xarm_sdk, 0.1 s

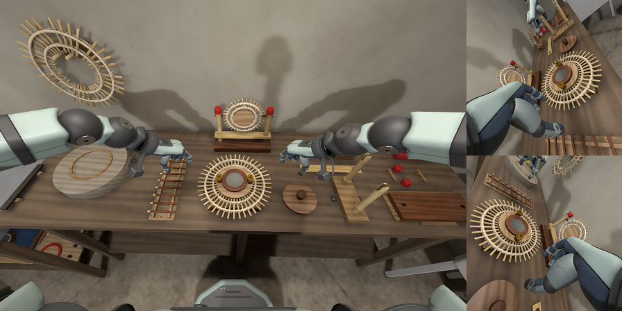R 468 -180 188, 0 0 -100, 71 70 0, 35, tips 13 7 104, 12 72 105, 6 36 62, -9 34 55. L 470 169 187, -1 0 -100, -51 86 1, 35, tips 13 -7 105, 13 -72 105, 5 -36 62, -9 -34 56. Base. Head 0 50. Camera 131 0 649, 64 0 -77, 0 -100 0
right.set_servo_cartesian([468.0, -180.2, 188.5, -179.7, 0.0, 134.6])
right.set_gripper_position(368)
right.move_thumb(12.8, 6.5, 104.4)
right.move_index(12.4, 71.6, 105.1)
right.move_middle(5.6, 36.3, 61.8)
right.move_ring(-8.6, 33.8, 55.3)
left.set_servo_cartesian([470.3, 168.9, 187.1, 179.7, -0.2, -149.3])
left.set_gripper_position(369)
left.move_thumb(12.5, -6.5, 104.7)
left.move_index(12.7, -71.9, 105.3)
left.move_middle(5.3, -36.4, 62.0)
left.move_ring(-8.7, -33.9, 55.7)
base.move(0.0, 0.0, 0.0)
head.move(0.0, 50.4)

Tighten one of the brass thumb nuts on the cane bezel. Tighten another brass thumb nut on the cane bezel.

finish()
